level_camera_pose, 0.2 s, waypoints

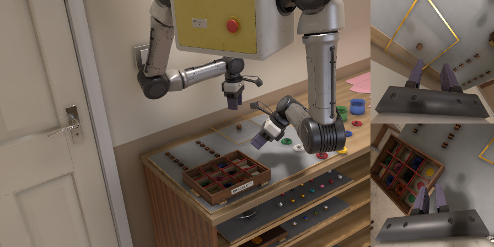R 178 765 1388, -68 73 7, 25 14 96, 18. L 127 715 1637, 0 100 0, -45 0 -89, 40. Base. Camera 864, -5 43 90, 99 11 0
R544691597432573507525514596018 L532679659500600500455500411040 B500500500

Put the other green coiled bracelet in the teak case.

R555692605433573510525509596018 L532679659500600500455499411040
